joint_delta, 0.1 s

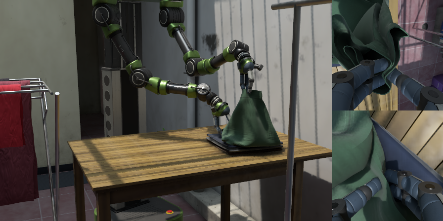R joints -35 24 61 -37 -34 -152, 655 84 872, 36 -11 -93, -87 -40 -29, 4, tips 0 -16 147, 12 4 147, -12 7 147. L joints -5 35 79 23 -58 158, 784 99 1091, 30 -19 -93, 85 -40 35, 0, tips 0 6 146, 12 -8 148, -12 -9 147. Torso joints 713. Base. Camera 1917 -1273 1328, -77 61 -18, 62 78 -1

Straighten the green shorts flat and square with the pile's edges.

R502495509505497494496t500512495i500492496m500492497 Lt500481490i500515493m500515493 B500500500
